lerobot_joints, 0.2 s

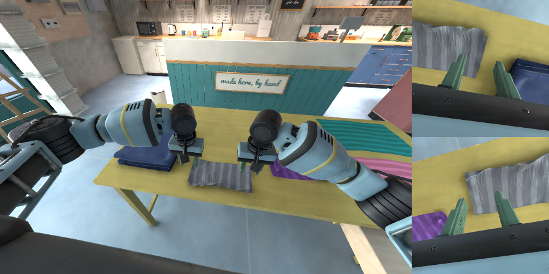R joints 87 25 -66 100 70 -106 68, 479 -104 933, 0 0 -100, 0 100 0, 45. L joints 103 32 -86 102 82 -91 69, 479 124 932, 0 0 -100, 1 100 0, 45. Torso joints 449. Base. Head 9 43. Camera 170 12 1369, 72 11 -68, 15 -99 0
{"right_j1.pos": 86.9, "right_j2.pos": 25.1, "right_j3.pos": -65.9, "right_j4.pos": 100.3, "right_j5.pos": 69.6, "right_j6.pos": -106.0, "right_j7.pos": 67.8, "right_grip.pos": 41, "left_j1.pos": 102.6, "left_j2.pos": 31.8, "left_j3.pos": -86.4, "left_j4.pos": 101.8, "left_j5.pos": 82.4, "left_j6.pos": -90.6, "left_j7.pos": 69.3, "left_grip.pos": 41, "t1.pos": 449.0, "forward.pos": 0.0, "left.pos": 0.0, "turn_left.pos": 0.0, "pan.pos": 8.5, "tilt.pos": 42.9}

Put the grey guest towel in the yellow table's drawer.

{"right_j1.pos": 89.0, "right_j2.pos": 25.0, "right_j3.pos": -71.1, "right_j4.pos": 94.8, "right_j5.pos": 70.1, "right_j6.pos": -100.1, "right_j7.pos": 64.9, "right_grip.pos": 41, "left_j1.pos": 100.9, "left_j2.pos": 28.6, "left_j3.pos": -87.6, "left_j4.pos": 95.8, "left_j5.pos": 80.4, "left_j6.pos": -88.4, "left_j7.pos": 66.8, "left_grip.pos": 41, "t1.pos": 449.0, "forward.pos": -0.1, "left.pos": -0.1, "turn_left.pos": 0.0, "pan.pos": 8.5, "tilt.pos": 42.9}
